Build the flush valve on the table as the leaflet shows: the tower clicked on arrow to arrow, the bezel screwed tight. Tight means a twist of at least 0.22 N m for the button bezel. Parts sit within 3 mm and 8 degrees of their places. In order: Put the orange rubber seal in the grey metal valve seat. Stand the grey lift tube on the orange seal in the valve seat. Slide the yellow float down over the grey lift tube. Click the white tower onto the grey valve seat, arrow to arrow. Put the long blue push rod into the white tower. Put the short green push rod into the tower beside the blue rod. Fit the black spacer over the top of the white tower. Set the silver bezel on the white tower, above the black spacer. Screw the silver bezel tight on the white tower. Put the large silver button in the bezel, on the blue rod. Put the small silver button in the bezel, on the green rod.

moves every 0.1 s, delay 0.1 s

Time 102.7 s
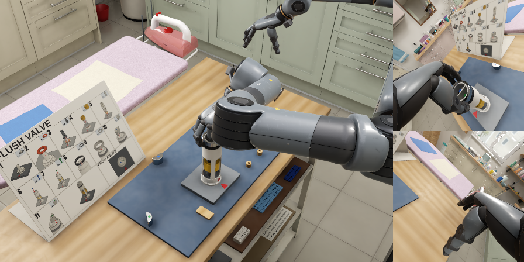C542 R557708587500600500411500546096t517487622i529606623m506607625r482607621e665650561 L509717479499600500583501555057t516491624i527418624m506417624r487460567e518640407

L500500499500509499500t501495500i500502500m500501500r500500499
L500500499500526499500t501491500i500504500m500503499r500500497
L501500499500540500500t501490500i500505500m500504499e498485473
L501500499500549500500t500489499i500506500m500505499r500500497
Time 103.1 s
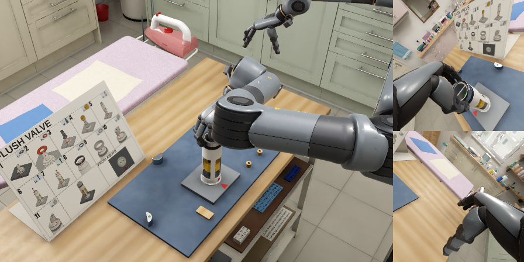C542 R557708587500600500411500546096t517487622i529606623m506607625r482607621e665650561 L509717479500600499588501548054t517490624i527419624m506419624r487460566e518640406

L500500499500553500500t500489499r500500497
L500501499501553500500i500507500r500500497e503490453
L500501498501553499500r500500497
L500500498500554499500t499489499r500500497e509490459
